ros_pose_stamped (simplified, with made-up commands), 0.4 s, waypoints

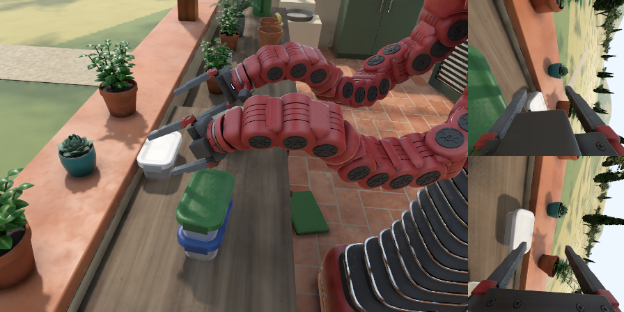R 811 123 203, 87 14 -48, 47 6 88, 80. L 817 335 204, 81 -23 -53, 52 -13 85, 80. Camera 638 890 632, 5 -80 -60, -100 -9 3
right_pose: {position: {x: 0.8111, y: 0.1232, z: 0.2033}, orientation: {x: 0.561, y: 0.651, z: 0.391, w: 0.328}}
right_gripper: {position: 0.0800}
left_pose: {position: {x: 0.8166, y: 0.3346, z: 0.2038}, orientation: {x: 0.694, y: 0.534, z: 0.288, w: 0.388}}
left_gripper: {position: 0.0800}

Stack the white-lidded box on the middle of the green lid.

right_pose: {position: {x: 0.8909, y: 0.0180, z: 0.1952}, orientation: {x: 0.571, y: 0.666, z: 0.371, w: 0.304}}
left_pose: {position: {x: 0.8833, y: 0.2198, z: 0.1942}, orientation: {x: 0.716, y: 0.550, z: 0.255, w: 0.347}}
